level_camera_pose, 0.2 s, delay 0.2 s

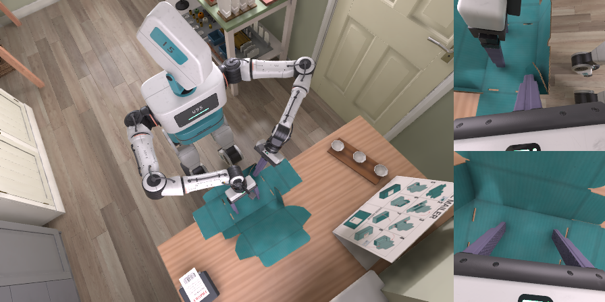R -10 1156 238, 16 96 -24, -83 0 -55, 110. L 39 1122 375, -40 83 -39, -66 3 75, 0. Base. Camera 1954, -8 91 40, 100 9 0
R497789309516596476417500445110 L510781344460583461434503575000 B500500500

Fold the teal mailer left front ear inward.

R497792310515596477417500444110 L507781343460583461434503575000
